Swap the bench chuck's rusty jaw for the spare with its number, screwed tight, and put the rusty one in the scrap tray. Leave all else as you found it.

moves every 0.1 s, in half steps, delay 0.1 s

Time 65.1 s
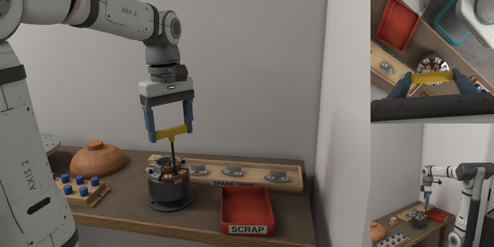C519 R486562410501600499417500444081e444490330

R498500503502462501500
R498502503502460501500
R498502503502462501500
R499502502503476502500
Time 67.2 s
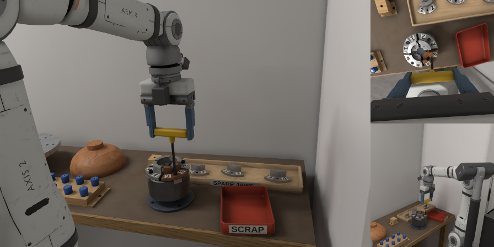C519 R487562409500600501597500476081e443490329

R501500498500382500500
R500500500498382499500
R500500500498382499500
R500500500498382499500
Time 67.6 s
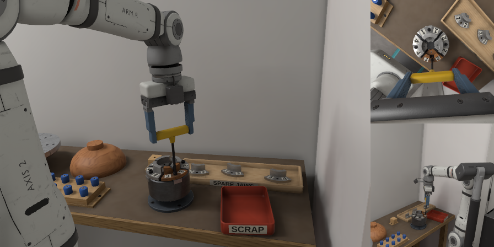C519 R487562409500600501583500556081e443490329

R501500498499384502500
R501500498499384502500
R501500498499382502500
R500500500500382500500
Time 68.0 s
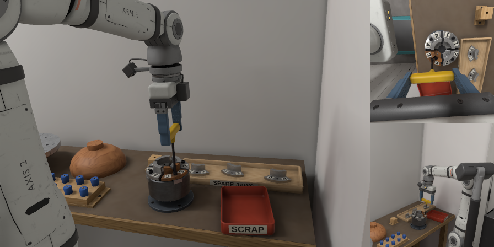C519 R487562409499600500514500599081e443490329

R500500500500386500500
R500500500500406500500
R500498500500432500500
R500492500500470500500
